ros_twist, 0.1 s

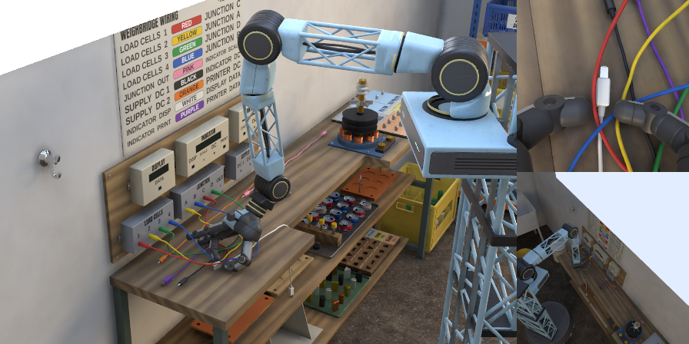R 663 -73 809, 54 40 -74, 68 -72 11, 20, tips 0 -23 157, 30 125 157, 0 21 160, -30 125 157. Base. Camera 537 1766 2041, 1 -89 -45, -100 -1 1

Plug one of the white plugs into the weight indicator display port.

twist: {linear: {x: 0.000, y: 0.000, z: 0.000}, angular: {x: 0.00, y: 0.00, z: 0.00}}
gripper: {position: 0.011}
thumb: {thumb_x: 0.000, thumb_y: 0.010, thumb_z: -0.005}
index: {index_x: 0.000, index_y: 0.000, index_z: 0.000}
middle: {middle_x: 0.000, middle_y: -0.010, middle_z: -0.005}
ring: {ring_x: 0.000, ring_y: 0.000, ring_z: 0.000}
cmd_vel: {linear: {x: 0.000, y: 0.000}, angular: {z: 0.00}}
